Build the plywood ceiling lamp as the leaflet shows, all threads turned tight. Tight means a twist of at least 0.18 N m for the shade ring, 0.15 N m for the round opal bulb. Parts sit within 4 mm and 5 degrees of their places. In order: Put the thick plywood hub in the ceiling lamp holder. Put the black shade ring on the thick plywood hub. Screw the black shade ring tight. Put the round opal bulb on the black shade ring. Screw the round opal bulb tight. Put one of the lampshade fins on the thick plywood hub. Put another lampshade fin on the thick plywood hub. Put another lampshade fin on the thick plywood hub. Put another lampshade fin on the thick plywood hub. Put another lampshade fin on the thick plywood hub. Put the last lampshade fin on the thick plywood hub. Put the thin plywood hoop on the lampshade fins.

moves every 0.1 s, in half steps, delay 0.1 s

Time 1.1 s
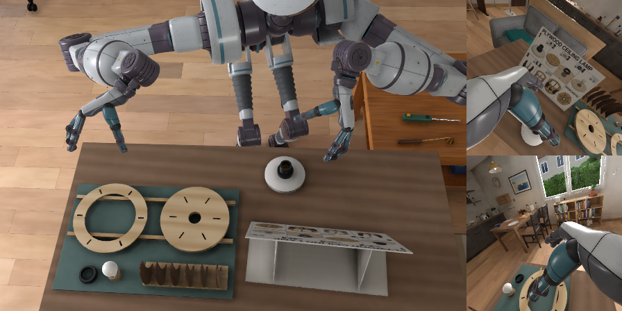C559 R393773420493566425401490500119t521486652i530630654m506630655e353795532 L547783429427563472441465573119t521513652i530370654m506370654e669793483

hold
R500496500 L500494500e493508495
R500484500e505512484 L498482501e483514491
R501468502e509514475 L498468501e478510489
R500456500e508500473 L500456500e477498492
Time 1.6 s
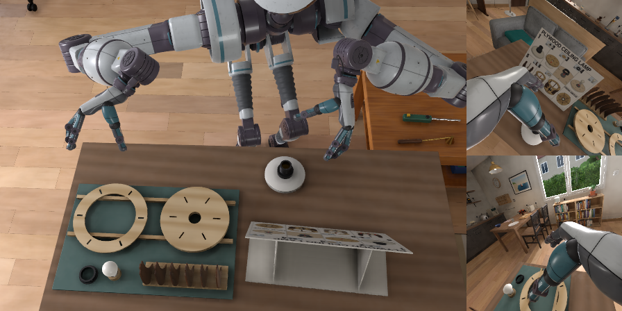C559 R393770421493566425401489500119t521486652i530630654m506630655e354796531 L547780430427562472442465573119t521513652i530370654m506370654e668794482

R500448500500500500500e508486473 L500448500e475490489
R500444500e507480471 L500442500e474484487
R502450499e506478478 L500450500e479482491
R502456499e504472486 L500456500497500499500e485480497
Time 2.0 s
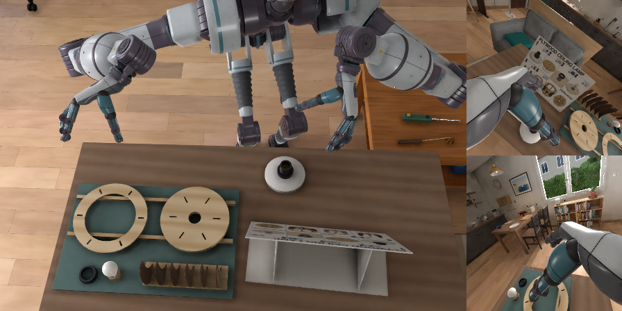C559 R392759421493566425401490500119t521486652i530630654m506630655e355794525 L547769430427563472442465573119t521513652i530370654m506370654e662792480

R502460499e502466495 L498460501e486480499
R500460500e500460500 L498460501500500500500e486478499
R500458500e499456503 L500458500e483478498
R500458500e499454503 L501458497e480482497
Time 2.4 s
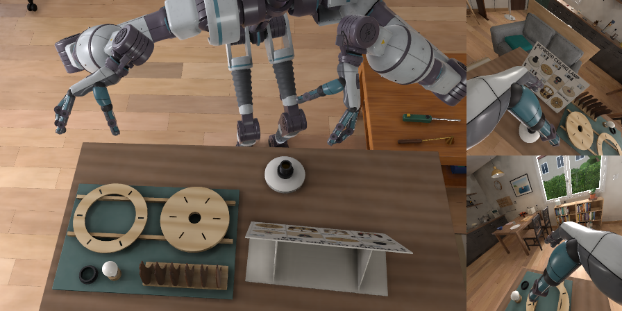C559 R393750421493566425401489500119t521486652i530630654m506630655e356786523 L547760430427563472442465573119t521513652i530370654m506370654e659788480

R499464498e498458505 L501466497e479490500
R499478498e499472507 L499480498e480502502
R501494497 L500496500e483512498
hold
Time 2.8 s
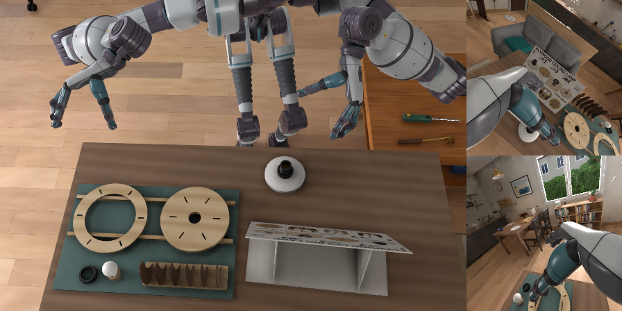C559 R393743420493566425401489501119t521486652i530630654m506630655e356778524 L547754430427562472442465573119t521514652i530370654m506370654e654786480

hold
L499496498500500500500
L500498500
B499499501
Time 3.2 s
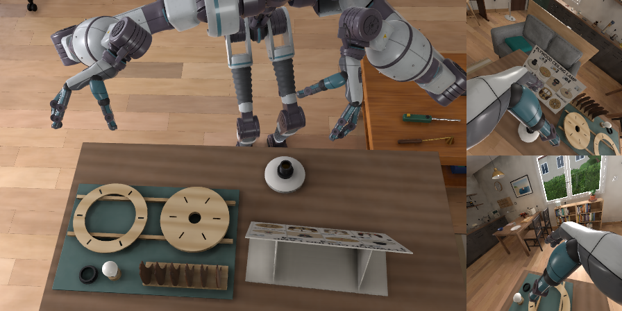C559 R393744420493566425401489501119t521486652i530630654m506630655e356778524 L547754429427563472442465573119t521514652i530370654m506370654e654787479

B497496503
R498500501 B493490508
B489483513
B484477518
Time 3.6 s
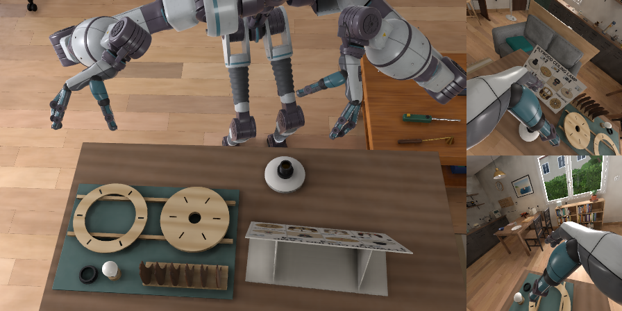C559 R392743419494566425401489498119t521486652i530630654m506630655e352778522 L546754432428562470440465572119t521513652i530370654m506370654e652787484

B481472521
B479468524
B477465526
B476464527
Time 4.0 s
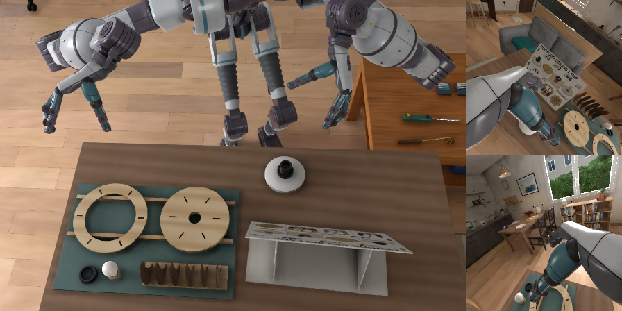C559 R388743417499566425401489492119t521486652i530630654m506630655e344778518 L541754439430563466436465568119t521514652i530370654m506370654e645787495

B477465527
B478467526
B479469524
B482473521
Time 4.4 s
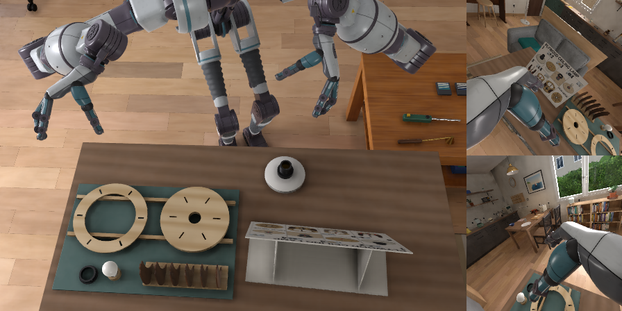C559 R384744414505566425402490485119t521486652i530630654m506630655e332778511 L535754448433563460431465563119t521514652i530370654m506370654e634787512

B485478517
B489483513
B493490508
hold
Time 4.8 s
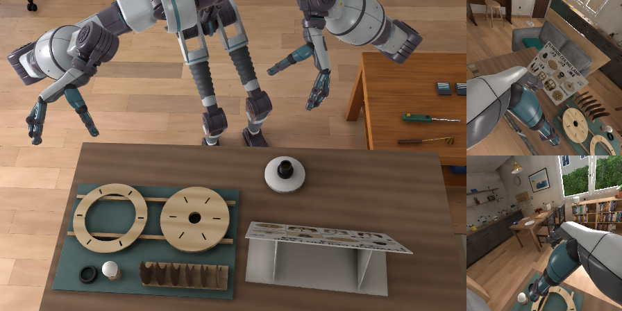C559 R381744412508566425403490480119t521486652i530630654m506630655e325778506 L530754453435563457428465560119t521514652i530370654m506370654e626787523

hold
B500500500
Ri499500500m500498500
Ri497500500m500476498
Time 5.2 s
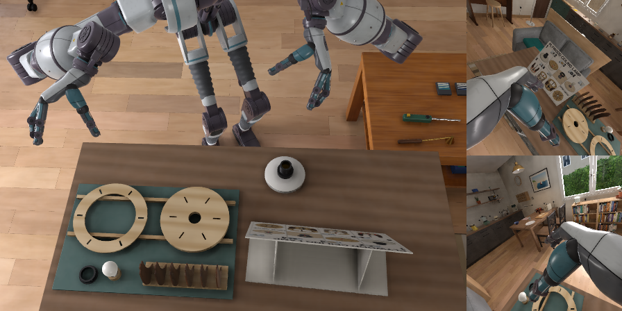C559 R383743411508566425403489480119t521486652i530630654m506630655e324778505 L531754453435563457428465559119t521514652i530370654m506370654e625787524

Ri494500500m500446482
Ri493500499m502433454
Rm503450448
Rm502478462
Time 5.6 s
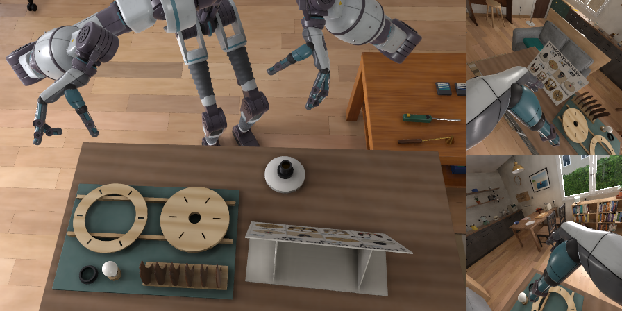C559 R382744412509566425403489480087t521486652i523626654m507560614e324778505 L531754453435563457427465559119t521514652i530370654m506370654e625787524

hold
Rm500498492
Rm500499494
Li499500500m500502500
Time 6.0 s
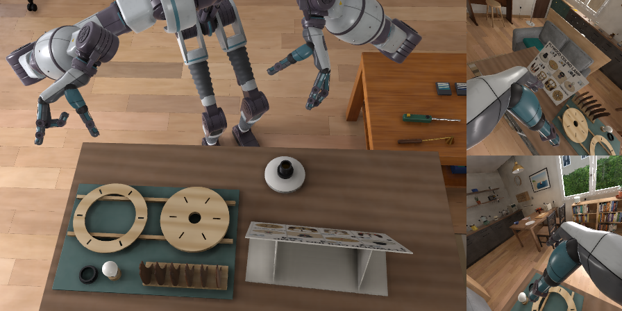C559 R382744412509566425403489480083t521486652i522625654m508554595e324778505 L530754453435563457427465559119t521514652i530370654m506370654e625787524

Li497500500m500524498
Li494500500m500554482
Li493500499m502567454
Lm503549448
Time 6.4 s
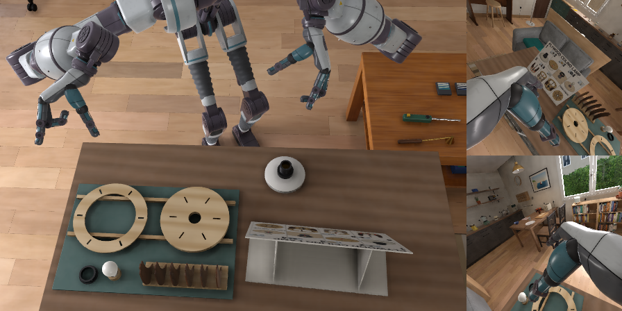C559 R382744412509566425403489480083t521486652i522625654m508554593e324778505 L531754453435563457427465559103t521514652i526371653m505410645e625787524

Lm502522462
hold
Lm500502492
Lm500501494
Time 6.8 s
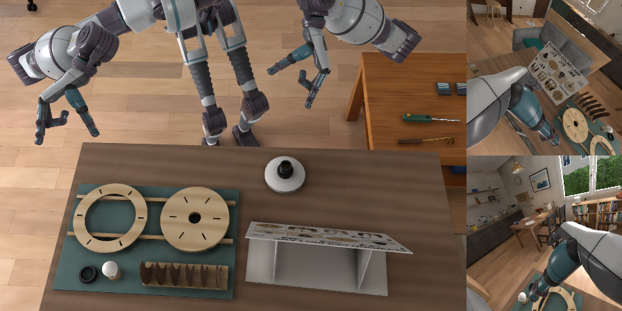C559 R382744412509566425403489480083t521486652i522625654m508554593e324778505 L531754453435563457427465559084t521514652i522375654m508445598e625787524

hold
R502502499
R503502497502498501500
R506504494504496501500
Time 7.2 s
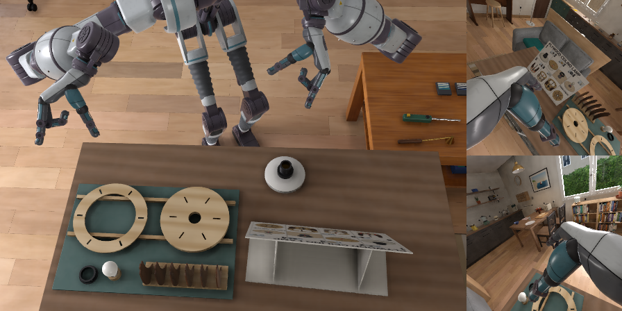C559 R382744411509567426403489479083t521486652i522625654m508554593e324777505 L530754453435563457427465559083t521514652i522375654m508446593e625787524

R508506493504494501500
R510508493504494501500e504508493
R512510492505492503500e506504492
R515510489507490502500e505502490
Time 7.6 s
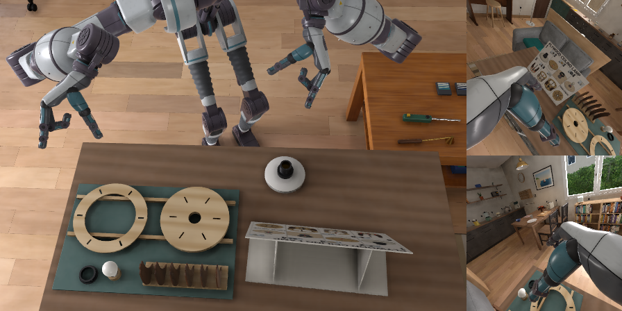C559 R384746410511569429404489474083t521486652i522625654m508554593e324778504 L531754453435563457427465559083t521514652i522375654m508446593e625787524

R519512488509488501500e507500488
R521514485509488503500e505500488
R523516485509486503500e507498488
R524516484509484503500e507500488
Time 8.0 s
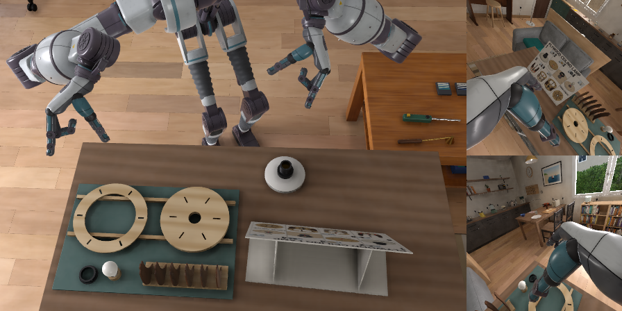C559 R389749407516575435407489465083t521486652i522625654m508554593e325777501 L531754453435563457427465559083t521514652i522375654m508446593e625787524

R526516484511482503500e508498485
R531518484512482505500e507496483
R531518484512480505500e506496486
R533518484514480504500e505498484
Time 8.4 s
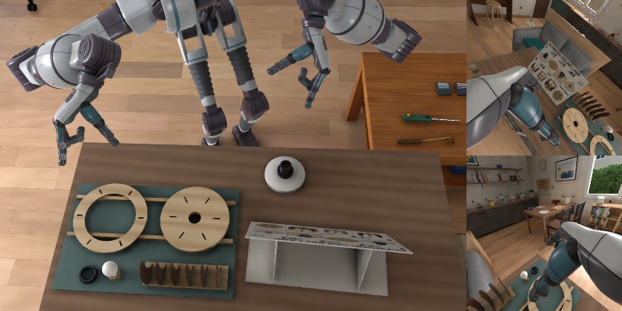C559 R395753404520580443412489454083t521486652i522625654m508554593e326777498 L530754453435563457427465559083t521514652i522375654m508446593e625787524

R535520485514478504500e507498483
R535520485512476505500e508498485
R535522485514476504500e507498483
R538520486514476506500e508496479
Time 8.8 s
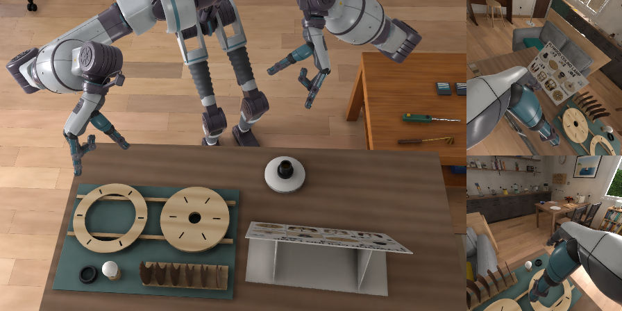C559 R403758401526587458423492437083t521486652i522625654m508554593e328775494 L530754453435563457427465559083t521514652i522375654m508446593e625787524

R538520486514474506500e507494481
R538520486514472504500e509494483
R536520489514472504500e509496483
R537518491512472505500e509494483
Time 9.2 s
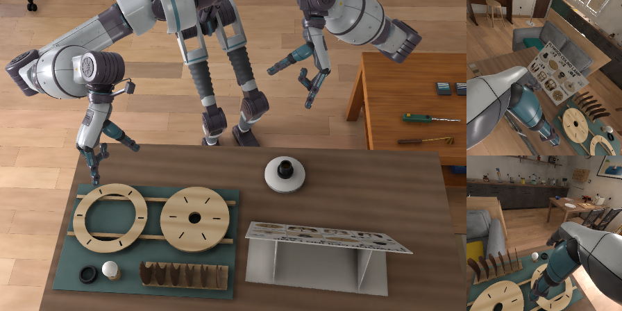C559 R411762399528591471435496424083t521486652i522625654m508554593e329773491 L531754453435563457427465559083t521514652i522375654m508446593e625787524

R537518491511472503500e506494486
R535518491511472503500e508492485
R534518494512472505500e509492483
R534516494511472503500e506490486
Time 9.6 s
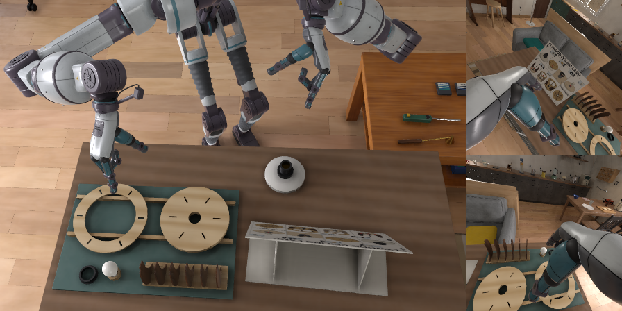C559 R419767398529595488454502411083t521486652i522625654m508554593e331769486 L530754453435563457427465559083t521514652i522375654m508446593e625787524

R532516495511472503500e506490486
R528514496511472501500e507490488
R528512496511472501500e505488488
R525512494510472499500e503484491
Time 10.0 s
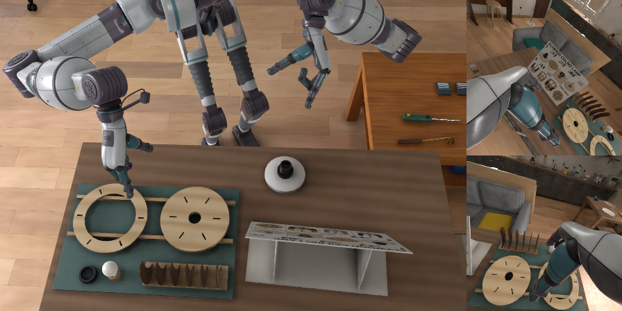C559 R424770398528596500471509405083t521486652i522625654m508554593e332767484 L531754453435563457427465559083t521514652i522375654m508446593e625787524

R522510496508472500500e502482493
R518510497508474500500e499480496
R516508497508474498500e501478496
R513506496508476498500e498478499
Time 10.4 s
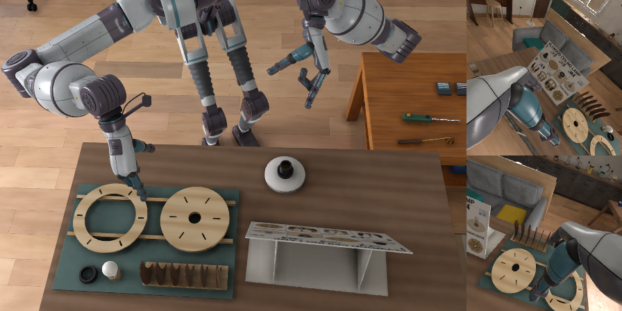C559 R429772398526596512491515402083t521486652i522625654m508554593e333763482 L531754453435563457427465559083t521514652i522375654m508446593e625787524

R511506497505478496500e498476501
R509506495505478494500e497478503
R506506494505478494500e497478503
R505504494503480495500e497480503
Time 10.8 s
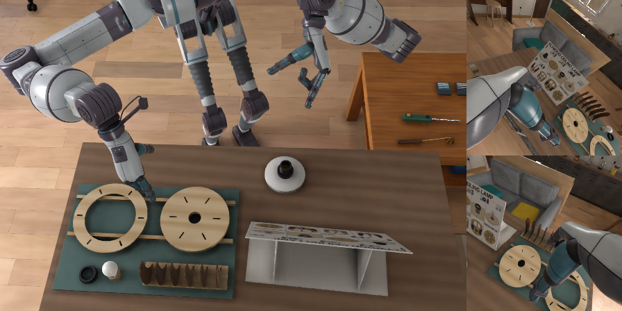C559 R431774397525594522510520403083t521486652i522625654m508554593e333758481 L531754453435563457427465559083t521514652i522375654m508446593e625787524

R502502493503482495500e498480501
R500502494502482493500
R498500492502482493500e494486506
R496502493502484493500e494480506
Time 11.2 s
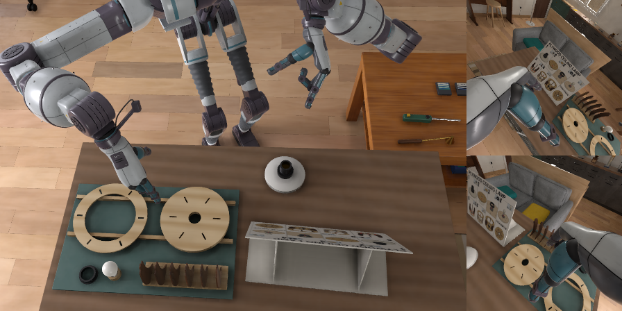C559 R431774396525593528525521406083t521486652i522625654m508554593e332755481 L531754453435563457427465559083t521514652i522375654m508446593e625787524

R495498491500486492500e494482508
R493500492500488492500e495488506
R493500490500488492500e494488506
R491500490499488490500e494490508
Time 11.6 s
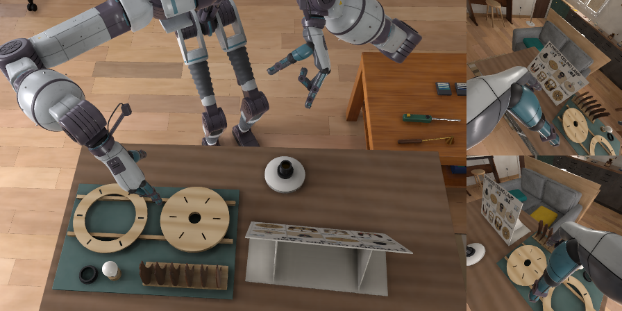C559 R430774394528591530535520409083t521486652i522625654m508554593e331752483 L531754453435563457427465559083t521514652i522375654m508446593e625787524

R490498488497490490500e494492508
R488498489498492492500e494494506
R488498489498492492500e494492506
R488498489497492490500e494494508
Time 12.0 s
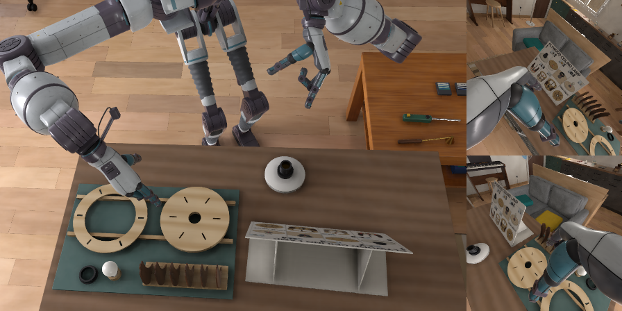C559 R428774392531590531542516411083t521486652i522625654m508554593e331751484 L530754453435563457427465559083t521514652i522375654m508446593e625787524

R488498489495494491500e494494508
R488500489496496493500e494496506
R488498489496496493500e495496506
R488498489498496492500e495496506
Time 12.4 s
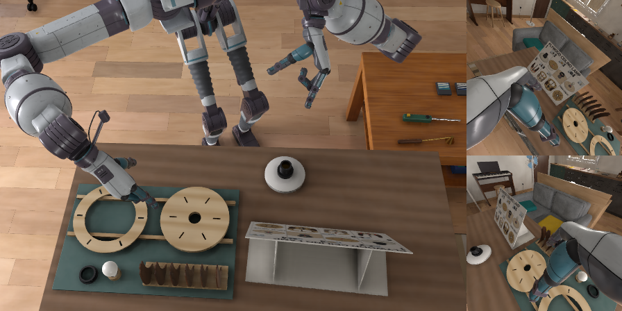C559 R426773389535589530548510413083t521486652i522625654m508554593e330750486 L530754453435563457427465559083t521514652i522375654m508446593e625787524

R486498490498496492500e495496506
R489500491496496493500e495498506
R489500491496498495500e495500506
R489498493496498495500e495500506
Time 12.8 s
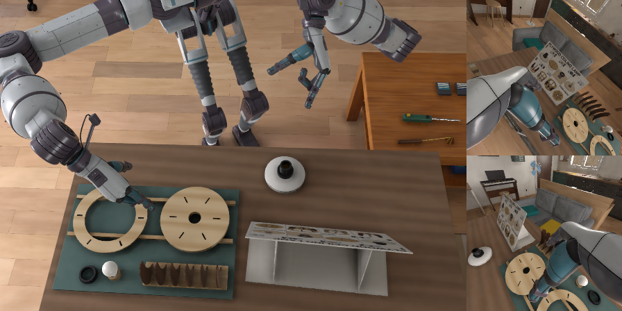C559 R424773387538588529550506414083t521486652i522625654m508554593e329749487 L530754453435563457427465559083t521514652i522375654m508446593e625787525

R491498492496498495500e497498505
R492500494
R492500494497500497500
R494500494
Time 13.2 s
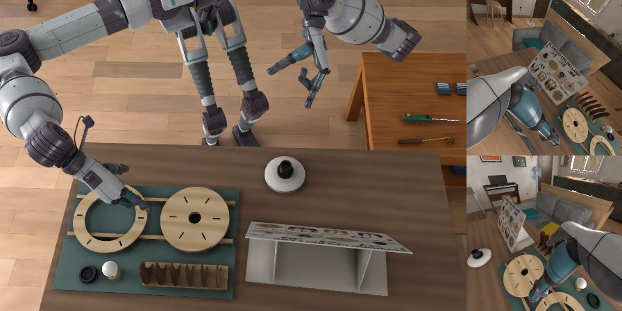C559 R422773386540587527551503414083t521486652i522625654m508554593e328749488 L530754453435563457427465559083t521514652i522375654m508446593e625786525

R494500495499498496500
R497500497
R497500497499500498500
hold
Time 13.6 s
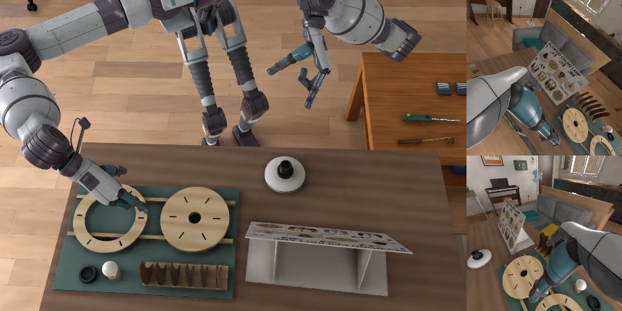C559 R421773385542587527552501415083t521486652i522625654m508554593e328749488 L530754453435563457427465559083t521514652i522375654m508446593e625786525

hold
hold
R502508499 L494490495e508474498
R505520496 L486486488499502498500e516448497
R508546493 L470502478500504494500e514438492
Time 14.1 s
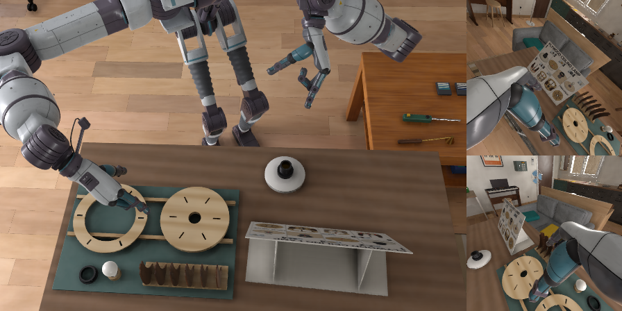C559 R421773385543587526552501414083t521486652i522625654m508554593e328749488 L530753453435563457428465559083t521514652i522375654m508446593e625785524

R510574493 L457528467501508491500e498462480
R512592490 L447552456501510489500e477496467
R514600490 L439568450500512487500e464518459
R514602490 L437574450500512485500
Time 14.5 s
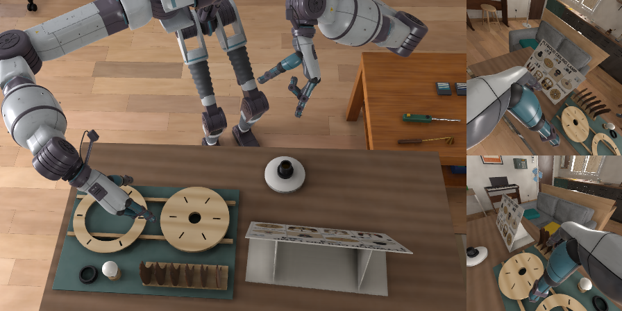C559 R423790383542587527552501415083t521486652i522625654m508554593e329751487 L520760445437568462429470564083t521514652i522375654m508446593e623778518

R512602492 L437576452500512485500
R512596492 L437578452498512486500
R512592492 L437580452498512486500e457526463
R511580495 L438580454498512486500e456522465
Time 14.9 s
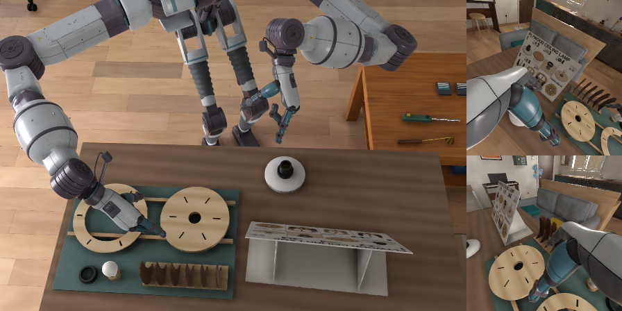C559 R426809381542587527552501415083t521486652i522625654m508554593e330754485 L509775436441574467432477569083t521514652i522375654m508446593e616782511

R507566496 L438578454498510486500e456524465
R503548497 L438578454496512487500e452524466
R502534499498500501500 L438580454496512487500e453524468
R500518500 L438580454496512487500e451524469
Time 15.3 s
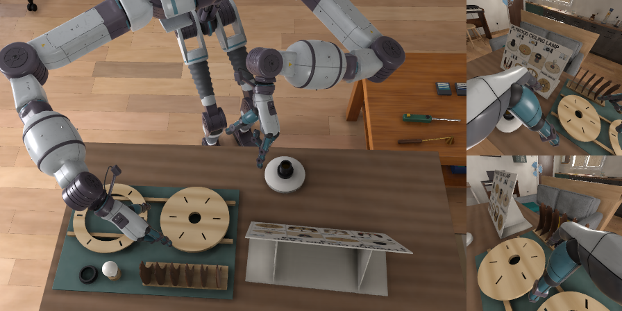C559 R427824380542587527552501415083t521486652i522625654m508554593e332757482 L496792426447580471436484575083t521514652i522375654m508446593e606787503

R500506500 L438580454496512487500e449524470
L441582457494512487500e450524473
L446580460494510487500e454524479
L455574468495510489500e459522483
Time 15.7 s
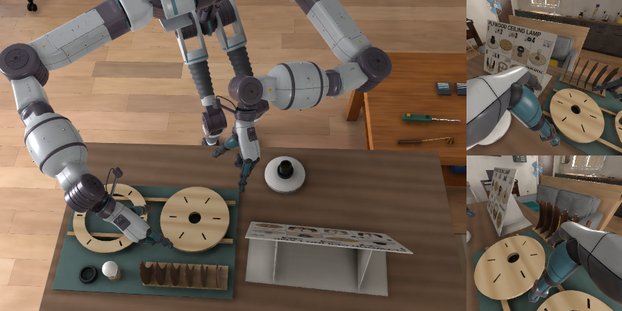C559 R427826380542587526552500415083t521486652i522625654m508554593e332758482 L482812415453585474443494582083t521514652i522375654m508446593e593792495

L465562475495508491500e467520489
L478550484496504495500e480520496
L488536493497502497500
L496520499
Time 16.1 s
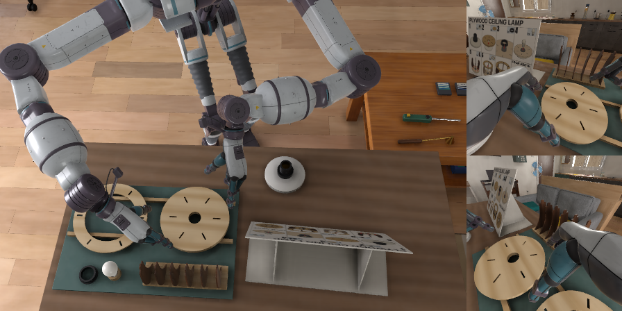C559 R427826380542587526552500414083t521486652i522625654m508554593e332758482 L476823410457587474447499585083t521514652i522375654m508446593e588795494

hold
L500500500
hold
hold
hold
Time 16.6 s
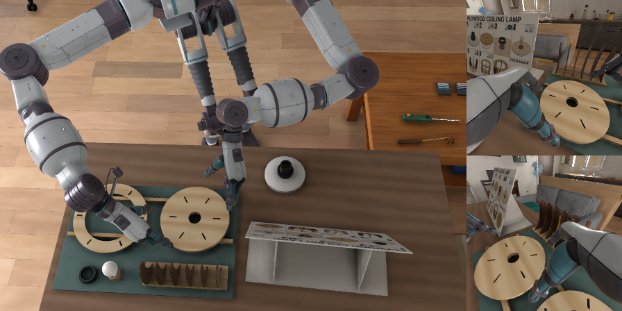C559 R427826380542587526552500414083t521486652i522625654m508554593e332758482 L475826410458587474447500585083t521514652i522375654m508446593e588796494

hold
R507520496 L508518493
R512540492 L515538489501498502500
R515556493501500498500 L514556490e505524515
R511556497 L507558489500498500500e500522513
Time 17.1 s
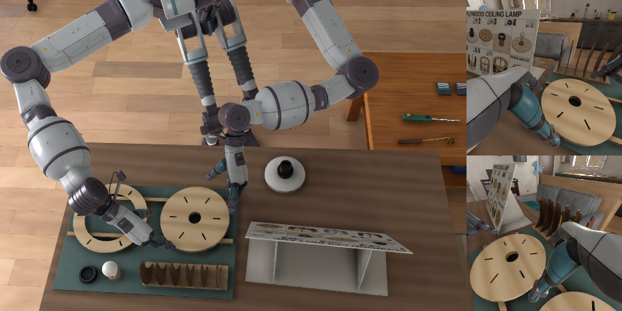C559 R429833379543586526552500415083t521486652i522625654m508554593e334760480 L478833408457587474446499584083t521514652i522375654m508446593e589800496

R511544501 L498544492e494518506
R508528506 L492526494e490512501
R511514507 L488512495
R512502507 L490504495
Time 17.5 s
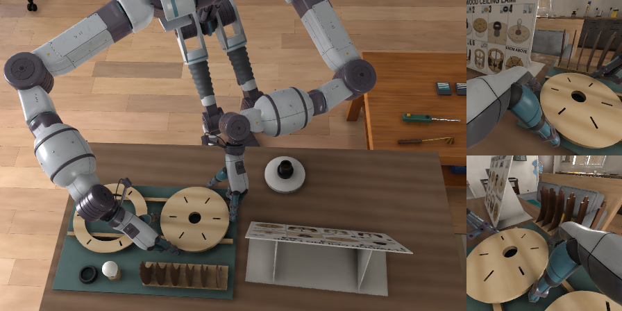C559 R432840380543586526552500414083t521486652i522626654m508554593e335762478 L476839406458587473446499584084t521514652i521374654m508446593e587802497

R512500507 L489502493
R513500509i501505499 L488500493i501495499
R514500510 L486500494i502495499
R516500510i503504499 L485500492
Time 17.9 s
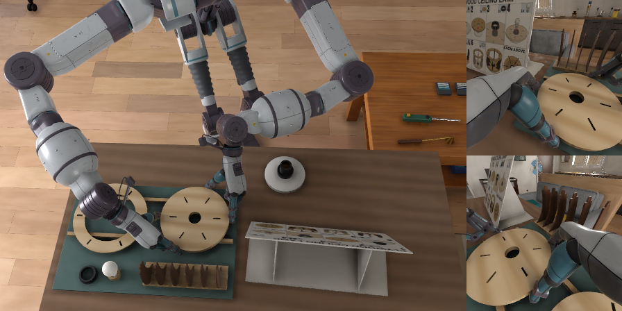C559 R433840381543586526551500414087t520485651i519632652m508554593e335762478 L475840405458587473445499584089t519516651i520368652m508446593e585803496

L488500495t504498501
Rt504502501i504498501 Lt505496502
R507500504i505496502 Lt506495502i504503502
Rt506503502i505495503 Lt507495502i504504502
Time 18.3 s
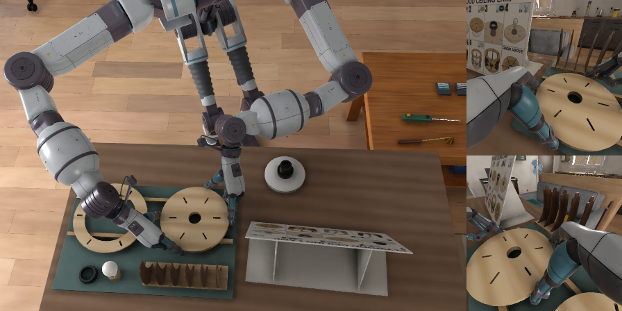C559 R434840381543586526551500414090t518484651i519634650m508554593e335762478 L474840405458587473445499584090t518517650i520367651m508446593e584803495

Rt507504502i505494503 Lt507494502
Rt508504502i505493503 Lt508494503i505506503
Rt508505502i505492503 Lt508493503
Rt508505502i505491504 Li505507503
Rt509506503 Lt509492503i505508503
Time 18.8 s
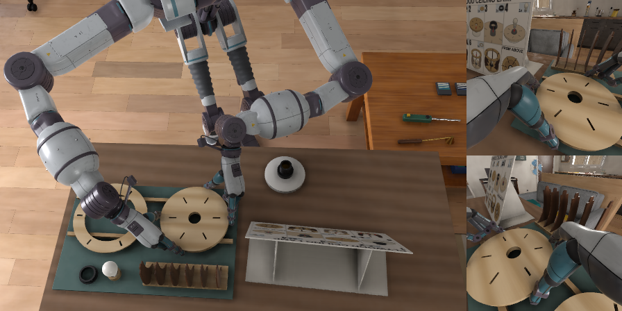C559 R434840381543587526551500414090t519484651i520633651m508554593e335762478 L474840405458587473445499584090t519517650i521367651m508446593e584803495

Ri506490504 Lt509491503i504508503
Rt509507503i505489504 Li504509503
R511482509t509508503i505489504 L493482498t508489504i504509504
R514462510t509509503i505489504 L494460500t506488504i504510504e498478488
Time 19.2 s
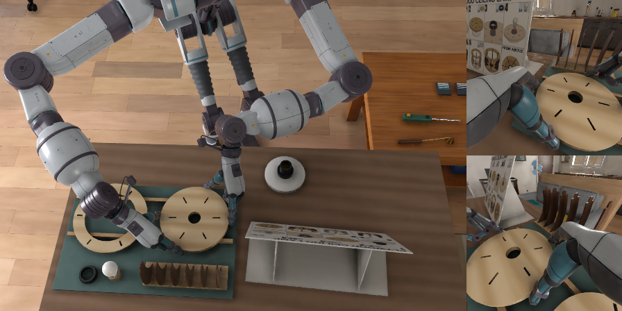C559 R434840381543587526551500414090t520483651i521632652m508554593e335762478 L474840405458587474445499584090t520517650i521368651m508446593e584803495

R526446523t509510503i505488504 L506442513t507488504e514470492
R541442540 L521438529t512488503i504512504e530472503
R559448555t510511504 L538446543t513488504e548478519
R571456562t511512504i506487504 L553456551t513486504i504512504e557482531
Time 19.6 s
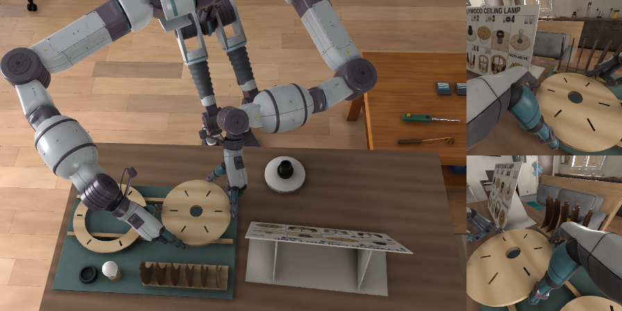C559 R437830384543587525551500414090t521483650i521632652m508554593e333759481 L477830408458587473445499584090t518517650i521368652m508446593e588798495

R577472568502502501500t511513504i506486504 L562470552500504500500i505512504e570486544
R578478572502508499500t510513504i505485504 L568476546500510500500t513484505i505513505e576484552
R581484574501510498500t510514504i505483505 L571482541501514502500e579480562
R583488573502512499500i504481506 L572486539501514502500t513483505e579480568
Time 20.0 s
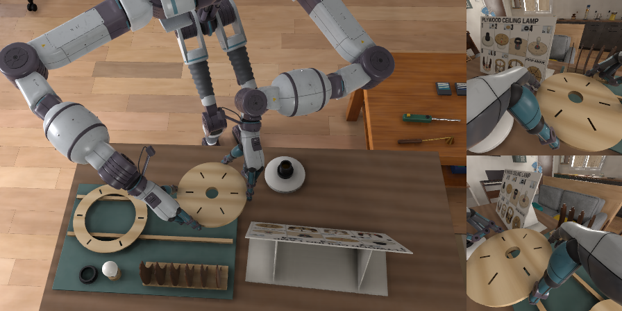C559 R450823396543587524548500412089t521483651i522632651m508554593e332757483 L492823419458587474448500585090t520517650i522368652m508446593e604795505

R586488570502512499500t510515505i504480506 L576486536501514502500t512482505i504514504e577476573
R587492567499512498500 L577490533500514500500t512481505e573476576
R591492564499512498500t511516505 L578490529498514501500i504514504e570474579
R593494564501514498500t511517505 L580492528499514502500t511480506i503515505e565472583
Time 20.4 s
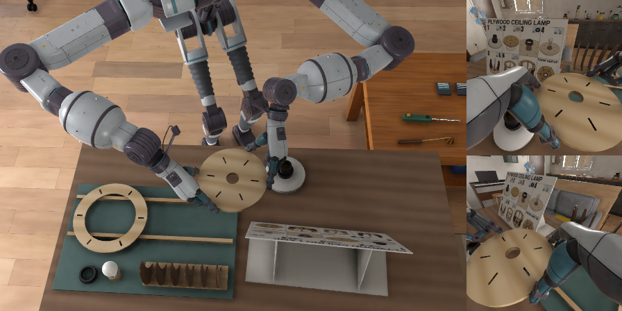C559 R466821409546587519539500408089t521483651i522631652m508554593e333757481 L509821428455587479457499590090t521517651i522369652m508446593e621790522

R596494561502512499500t511517505 L581494526501514502500t511479506e559470584
R595496557502512499500t512518505 L582496521501514502500t512479506e552470582
R597498552501512498500e560538436 L582498517498514501500t512478506i504516505e545470580
R598500548499514498500t511519505e569542431 L582498515498514501500t513477506e540470578
